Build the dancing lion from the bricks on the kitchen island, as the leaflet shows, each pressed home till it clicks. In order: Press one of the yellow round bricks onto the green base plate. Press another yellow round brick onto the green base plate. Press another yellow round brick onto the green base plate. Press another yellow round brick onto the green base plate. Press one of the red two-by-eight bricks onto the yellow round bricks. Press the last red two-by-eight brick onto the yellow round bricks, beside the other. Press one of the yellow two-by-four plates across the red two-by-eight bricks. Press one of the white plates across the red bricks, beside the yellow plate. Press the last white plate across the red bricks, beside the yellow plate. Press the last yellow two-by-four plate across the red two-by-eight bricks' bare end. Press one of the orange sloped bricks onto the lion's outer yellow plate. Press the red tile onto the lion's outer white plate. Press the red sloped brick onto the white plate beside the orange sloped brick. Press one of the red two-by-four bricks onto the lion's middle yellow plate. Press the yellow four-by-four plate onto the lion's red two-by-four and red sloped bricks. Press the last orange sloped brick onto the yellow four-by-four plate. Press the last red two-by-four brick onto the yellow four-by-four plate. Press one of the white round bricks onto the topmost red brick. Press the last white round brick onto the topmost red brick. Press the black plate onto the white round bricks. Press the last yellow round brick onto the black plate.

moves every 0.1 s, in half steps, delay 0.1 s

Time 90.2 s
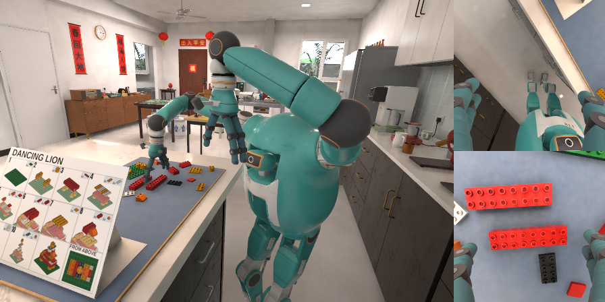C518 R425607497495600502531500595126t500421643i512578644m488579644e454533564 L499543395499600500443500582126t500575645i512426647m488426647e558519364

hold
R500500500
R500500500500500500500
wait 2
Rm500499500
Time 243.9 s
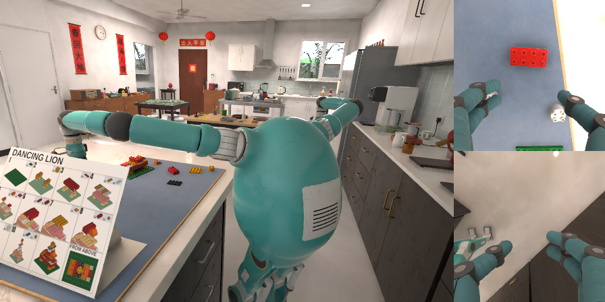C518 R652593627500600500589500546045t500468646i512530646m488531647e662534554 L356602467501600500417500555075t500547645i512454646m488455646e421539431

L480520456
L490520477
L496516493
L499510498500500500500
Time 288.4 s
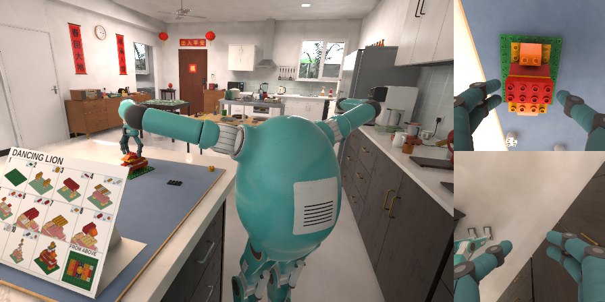C518 R680593619500600500595500532045t500468646i512530646m488531647e678534544 L386594531499600501588501453076t500546645i512454647m488454647e422538465

L484472482500480500500
L479476476500472500500t500499500i500502500m500502500
L475480468499466498500t500492498i500507499m500507499
L474482467499464498500t500497500i500504500m500504500
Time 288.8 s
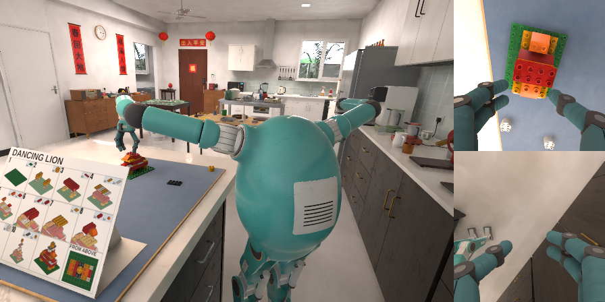C518 R680593619500600500595500532045t500468646i512530646m488531647e678534544 L383589527499600501595501469054t500535646i512464647m488464647e422536463

L472484468500462500500i500505500m500505500
L474488470500462500500t500493499i500506499m500506499
L475494468500464500500t500483495i500513497m500513497
L475504468498464501500t500501500i500501500m500500501
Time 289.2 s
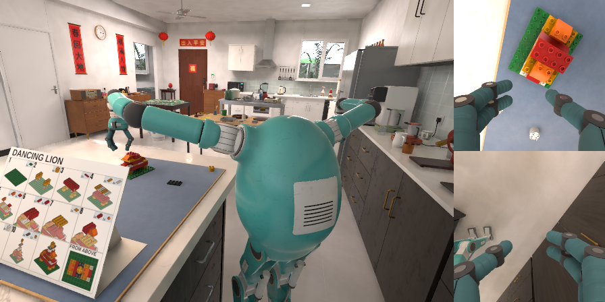C518 R680593619500600500595500532045t500468646i512530646m488531647e678534544 L377585520500600501600500497040t500528645i512471646m488471646e422535461

L475512468498464501500i500497501m500497501
L475520471500464500500
L475524471500462500500
L477526470500462500500
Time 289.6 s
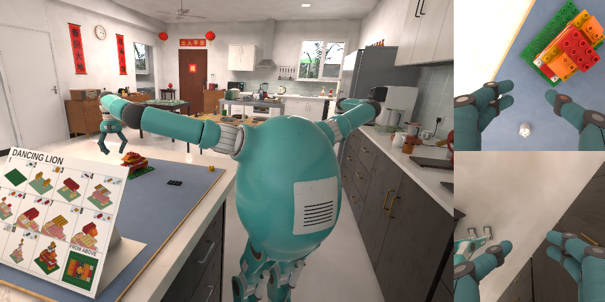C518 R680593619500600500595500532045t500468646i512530646m488531647e678534544 L371588514500600500597500524042t500530645i512471646m488471646e422536459

L477528470500464500500m500499500
L475528471500464500500
L476526473500464500500
L476526473498464501500
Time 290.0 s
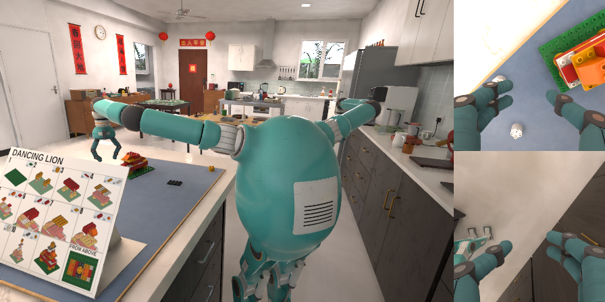C518 R680593619500600500595500532045t500468646i512530646m488531647e678534544 L366594507500600500586500551044t500531645i512471646m488470646e422538457

L477526470498464501500
L477526470500462500500
L478526471500462500500
L478528471500464500500
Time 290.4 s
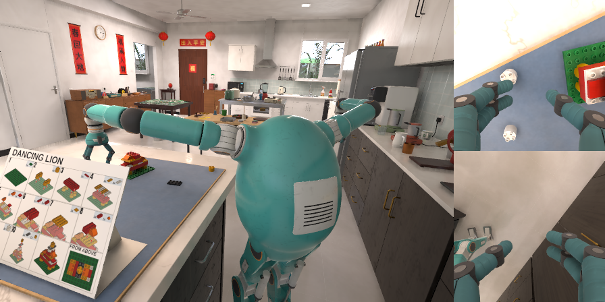C518 R680593619500600500595500532045t500468646i512530646m488531647e678534544 L361600501500600500569500573044t500531645i512471646m488470646e421540457

L476526473500466500500
L478522474500468500500
L483518480500472500500
L487514485498480501500
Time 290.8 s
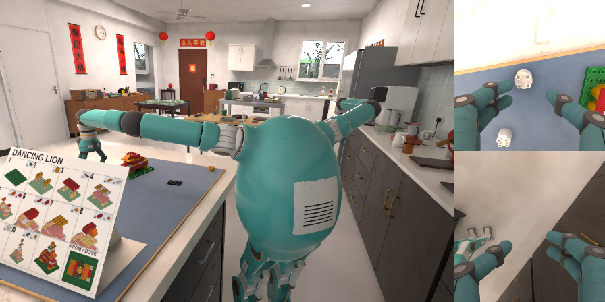C518 R680593619500600500595500532045t500468646i512530646m488531647e678534544 L356605495501600500548500588044t500531645i512471646m488470646e421543458

L491508489498488501500
L496504495
hold
hold
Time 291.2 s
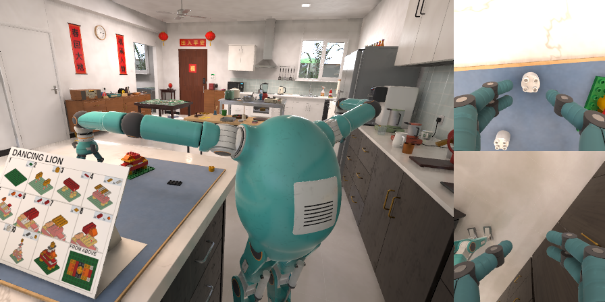C518 R680593619500600500595500532045t500468646i512530646m488531647e678534544 L354607493500600500541500591044t500531645i512471646m488470646e421544459

hold
L501506502
L500514503
L500522503500502500500
L501528504
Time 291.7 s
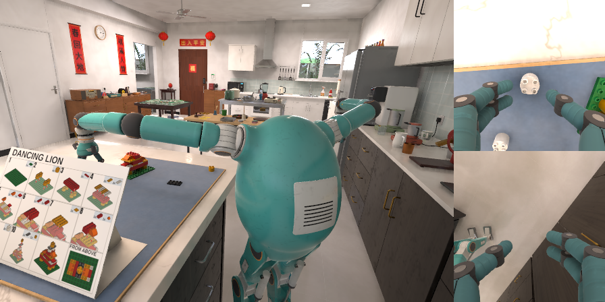C518 R680593619500600500595500532045t500468646i512530646m488531647e678534544 L354609494500600499541501591044t500531645i512471646m488470646e421545459

L501528504
L500526503t500496500i500504500m500504500
L500516500t500495500i500505500m500505500e500500503
L500508500
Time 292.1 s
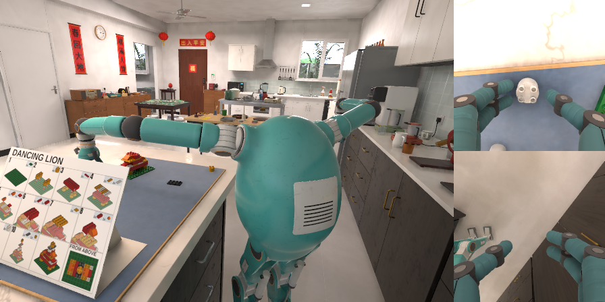C518 R680593619500600500595500532045t500468646i512530646m488531647e678534544 L355615494500600499542500591040t500529645i512472646m488472646e420547460

L500502500t500495500i500505500m500505500
Lt500495500i500505500m500505500
hold
Lt500496500i500505500m500505500
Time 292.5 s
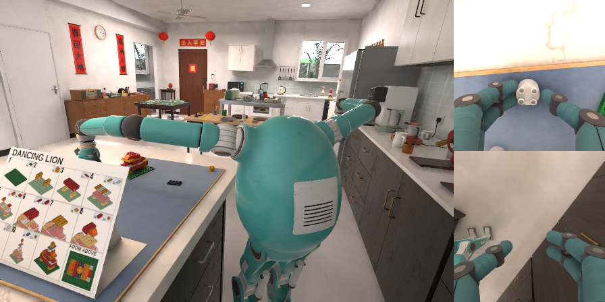C518 R680593619500600500595500532045t500468646i512530646m488531647e678534544 L355615494500600500542500591029t500523645i512478646m488477646e420547460

Lt500498500i500505500m500505500
Lt500499500i500501500m500500501
Lt500488496i500508497m500507497
Lt500477490i500516494m500516494
Lt500470485i500523490m500523490
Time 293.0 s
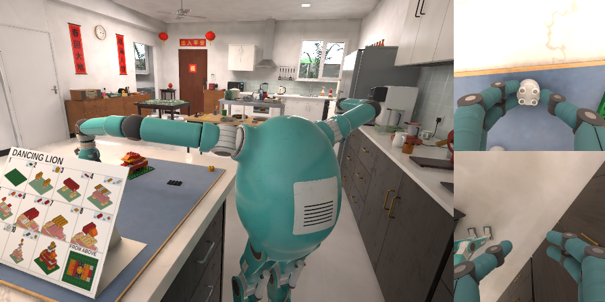C518 R680593619500600500595500532045t500468646i512530646m488531647e678534544 L355615494500600499542500591024t500521645i512480646m488480646e420547460

L500496500
L500488500t500472486i500524490m500523490
L504476505
L508466512
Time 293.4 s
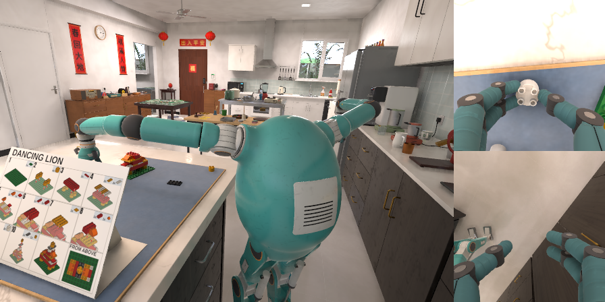C518 R680593619500600500595500532045t500468646i512530646m488531647e678534544 L355613494500600499542500591022t500519644i512480646m488480646e420547460

L514454522500502500500
L524446534
L532442546
L540438555500502500500
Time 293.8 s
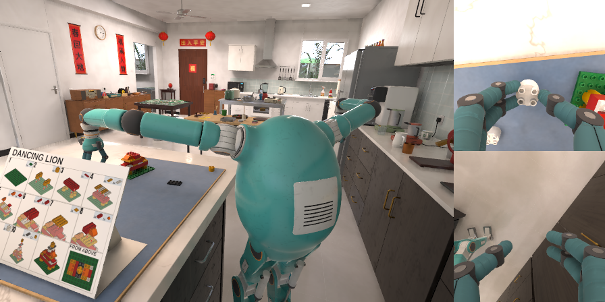C518 R680593619500600500595500532045t500468646i512530646m488531647e678534544 L359603500500600499543501590022t500519644i512481646m488480646e421542459

L544438563
L545440564500502500500
L548450567502504499500
L549460569
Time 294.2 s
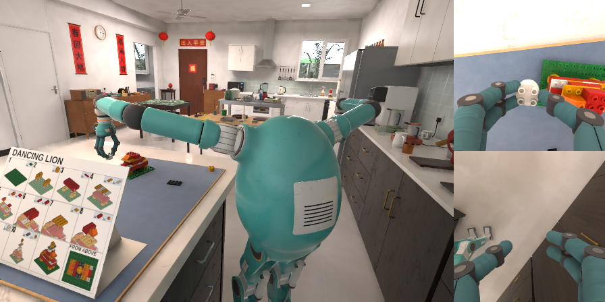C518 R680593619500600500595500532045t500468646i512530646m488531647e678534544 L369590514500600500544500590022t500519644i512481646m488480646e422537461

L547474570499502498500
L546488569
L541504560500502500500
L532512546
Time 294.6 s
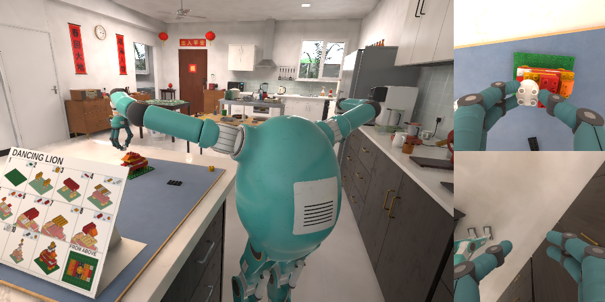C518 R680593619500600500595500532045t500468646i512530646m488531647e678534544 L379585528500600500546500589022t500519644i512481646m488480646e423536468

L521512530e503494516
L510510515e502496506
L505504506
hold
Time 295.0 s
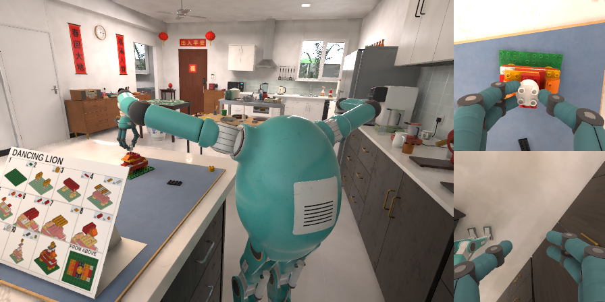C518 R680593619500600500595500532045t500468646i512530646m488531647e678534544 L383587534500600500546500589022t500519644i512481646m488480646e423535471

hold
hold
L500504500
L501510502498500501500
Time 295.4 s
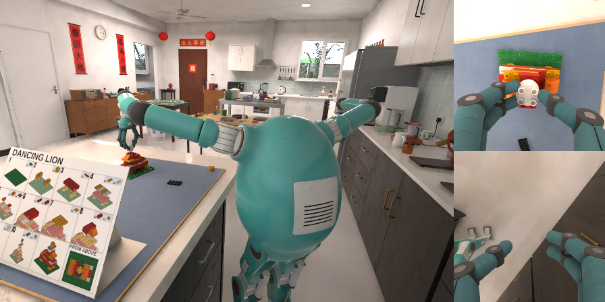C518 R680593619500600500595500532045t500468646i512530646m488531647e678534544 L383587534500600500546500589022t500519644i512481646m488480646e423536471

L501512502497498503500
L500510503498498504500
L500506500
hold
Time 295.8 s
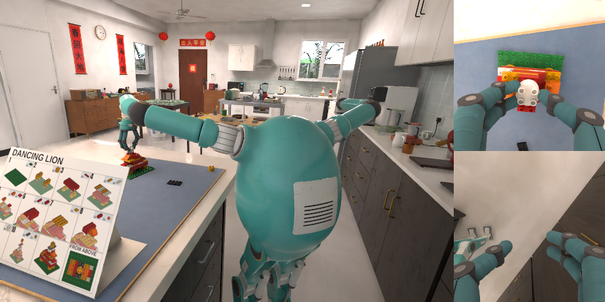C518 R680593619500600500595500532045t500468646i512530646m488531647e678534544 L383589535498600499546502589022t500519644i512481646m488480646e423536471

hold
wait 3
L498502501
L500504503497500500500
L501506502
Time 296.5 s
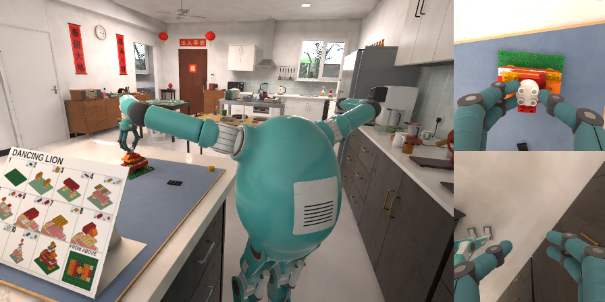C518 R680593619500600500595500532045t500468646i512530646m488531647e678534544 L383590535498600499545502589022t500519644i512481646m488480646e423536471

L500510500
L499516498
L499522498500498500500
L499530498
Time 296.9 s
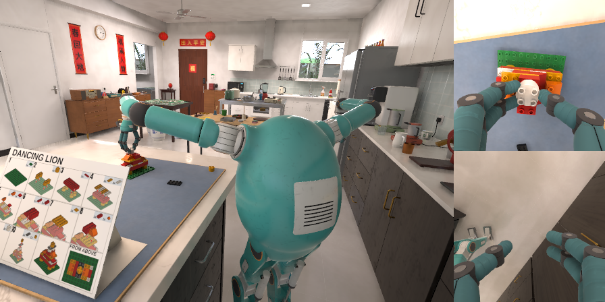C518 R680593619500600500595500532045t500468646i512530646m488531647e678534544 L384591535498600498545503589022t500519644i512481646m488481646e423537472

L499530498
L499534498
L499532498
L499528498
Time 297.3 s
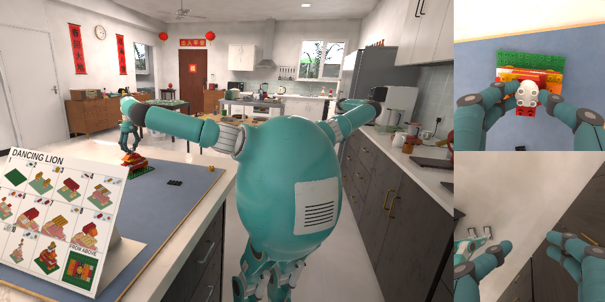C518 R680593618500600500595500532045t500468646i512530646m488531647e678534544 L384592535497600499545502589021t500519644i512480646m488480645e423537472

L499518498
L499510498
L499506498
L499506498
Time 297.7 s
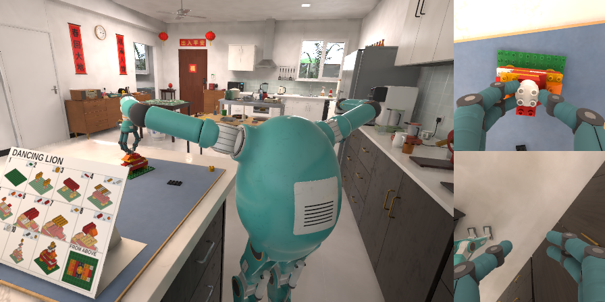C518 R680593619500600500595500532045t500468646i512530646m488531647e678534544 L384592535498600498545503589021t500519644i512480646m488480645e423537472

L499506498
hold
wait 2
L499506498t500486494i500512496m500512496
L499504498t500499500i500501500m500501500
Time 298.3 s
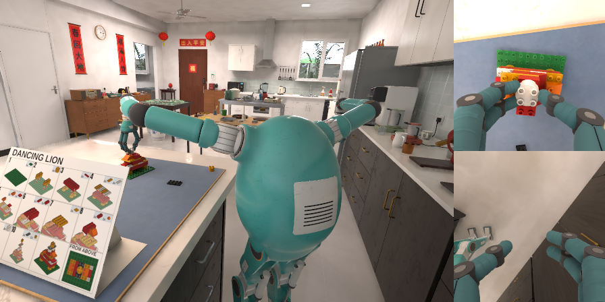C518 R680593619500600500595500532045t500468646i512530646m488531647e678534544 L383591535498600498545503589022t500520644i512480646m488480646e423537472

Lt500501500i500499500m500499500
L500502500t500502500i500497500m500497500
Lt500503500i500496500m500496500
L500498500t500508500i500492500m500492500
L499488498500502500500t500509501i500492501
L500474500t500505501i500496501m500496501
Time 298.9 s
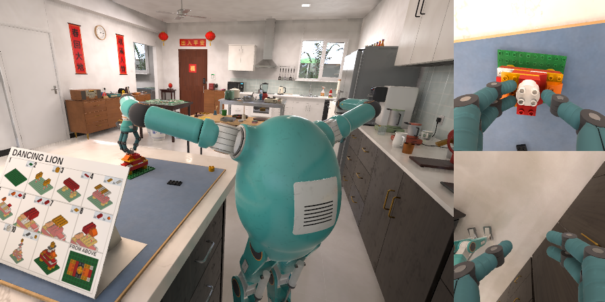C518 R680593619500600500595500532045t500468646i512530646m488531647e678534544 L383591535498600498545503589035t500526644i512474646m488474646e423537472

L500468500500504500500t500503501i500498501m500498501
L500466500500504500500i500499500
L500470500502504499500
L500478500502504499500
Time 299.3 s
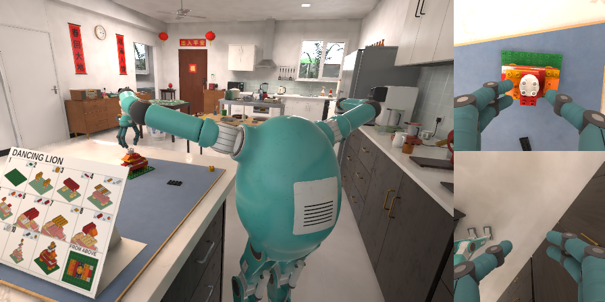C518 R680593619500600500595500532045t500468646i512530646m488531647e678534544 L383584535498600498547503588043t500530645i512470647m488470647e423535472

L500490500
hold
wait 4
B500500501
B501499503
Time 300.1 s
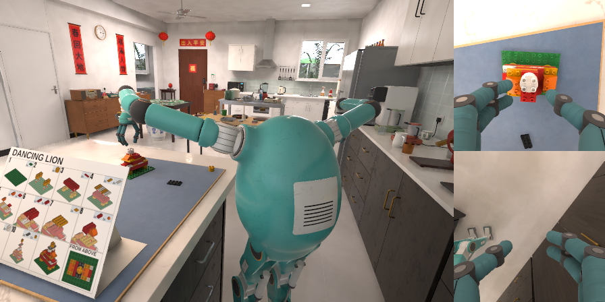C518 R680593619500600500595500532045t500468646i512530646m488531647e678534544 L383582535498600499549502587043t500530646i512470647m488470647e424534473

B502498506
B502498508
B502498509
B503497511
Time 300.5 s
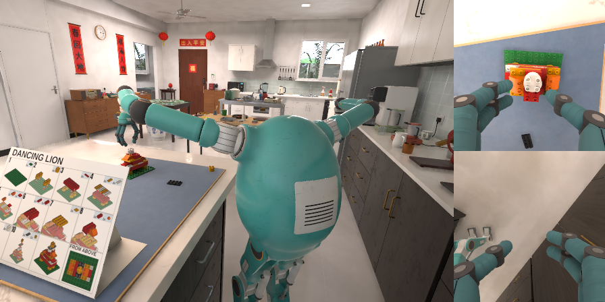C518 R678593621500600500594500533045t500468646i512530646m488531647e677534547 L383582533498600499547502588043t500530646i512470647m488470647e424534471

B504496513
B504496514
B504496515
L500500500 B504495516
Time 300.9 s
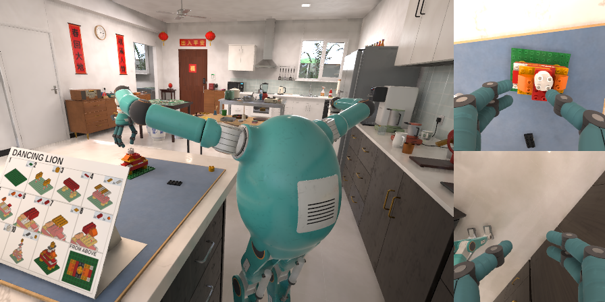C518 R673593628500600500593500537045t500468646i512530646m488531647e675534553 L382582528498600499544502590043t500530646i512470647m488470647e425534468

B504495517
B505495517
B505495517
B505495517
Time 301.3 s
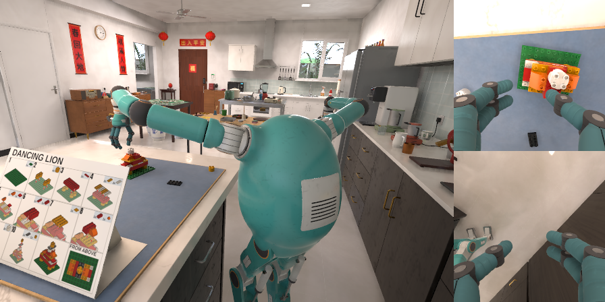C518 R667593636500600500591500541045t500468646i512530646m488531647e672534562 L380582521498600499539502592043t500530646i512470647m488470647e427534464

B504496516
B504496515
B504496514
B503496513
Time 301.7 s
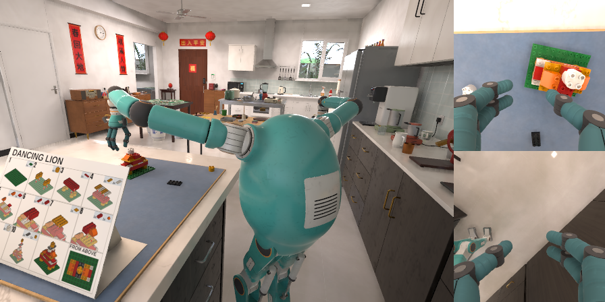C518 R659593643500600500589500546045t500468646i512530646m488531647e669534570 L379582515498600499535502594043t500530646i512470647m488470647e428534460

B503497511
B503497509
B502498508
B501498506
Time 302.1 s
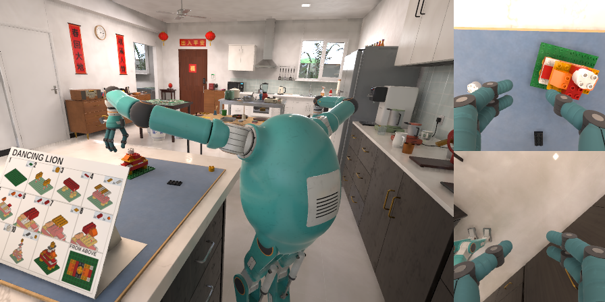C518 R654593649500600500587500549045t500468646i512530646m488531647e666534575 L379582511498600498531502595043t500530646i512470647m488470647e430534457

hold
B500500501
hold
hold
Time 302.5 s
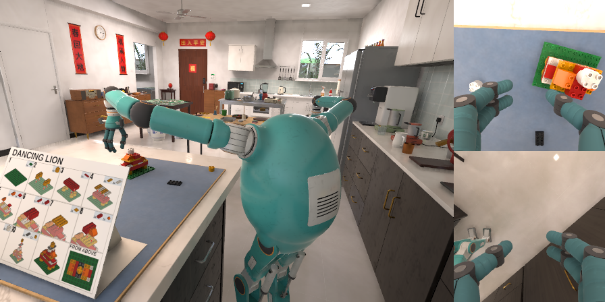C518 R653593650500600500587500550045t500468646i512530646m488531647e666534577 L379582509498600498530502595043t500530646i512470647m488470647e430534456

hold
hold
hold
hold
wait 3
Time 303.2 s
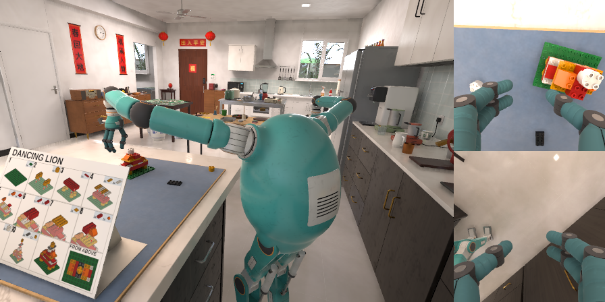C518 R652593650500600500587500550045t500468646i512530646m488531647e666534577 L379582509499600498530502595043t500530646i512470647m488470647e430534456

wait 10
L501506492
L501512480500502500500
L503520463
L505528451502504499500
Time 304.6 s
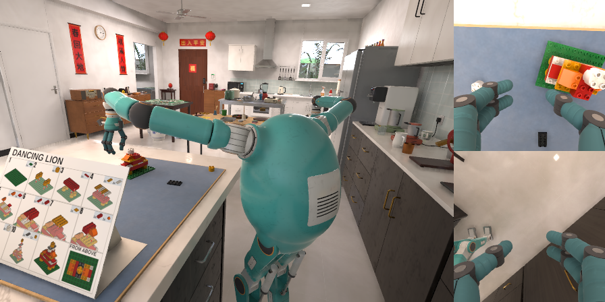C518 R652593650500600500587500550045t500468646i512530646m488531647e666534577 L379584506498600498531502595043t500530646i512470647m488470647e430535454

L506538437502506499500
L505544424502506499500
L506546418502506499500
L506548418502508499500
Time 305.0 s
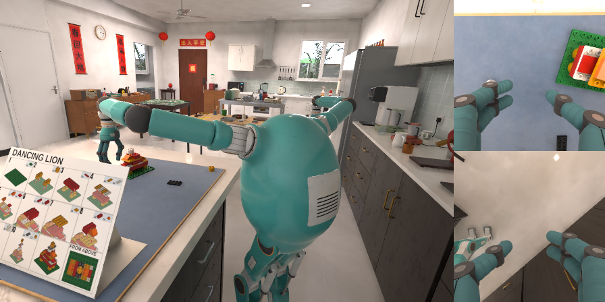C518 R652593650500600500587500550045t500468646i512530646m488531647e665534577 L380592491499600499535501594043t500531646i512470647m488470647e432535440

L507548420502508499500
L507546423502506499500
L505538432500506500500
L504532444
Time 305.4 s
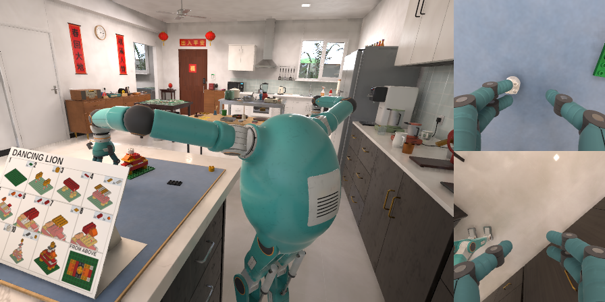C518 R653593650500600500587500550045t500468646i512530646m488531647e666534577 L381602474500600500540500592043t500530646i512470647m488470647e437534427

L503522461499504498500
L502514475
L499508487
hold
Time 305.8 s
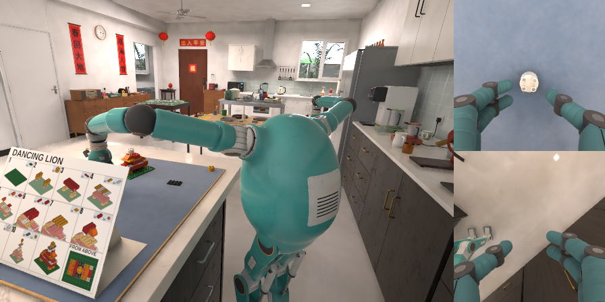C518 R653593650500600500587500550045t500468646i512530646m488531647e666534577 L381607466500600500542500591043t500531646i512470647m488470647e440532423

hold
hold
L500504503
L498512504
L498522504
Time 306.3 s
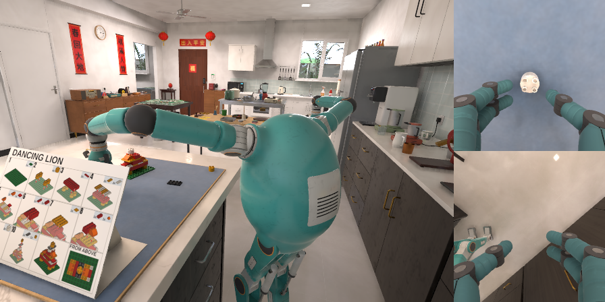C518 R653593650500600500587500550045t500468646i512530646m488531647e665534577 L381608467500600500542500591043t500531646i512470647m488470647e440533423

L500528506500502500500
L500526503
L500524500t500496500i500505500m500505500
L500516500t500495500
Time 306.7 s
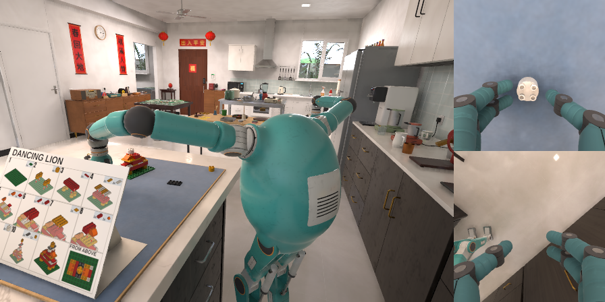C518 R652593650500600500587500550045t500468646i512530646m488531647e665534577 L381613467500600500543500590043t500530646i512470647m488470647e439534424

L501508502t500495500i500505500m500505500
Lt500495500i500505500m500505500
Lt500495500i500505500m500505500
Lt500495500i500505500m500505500
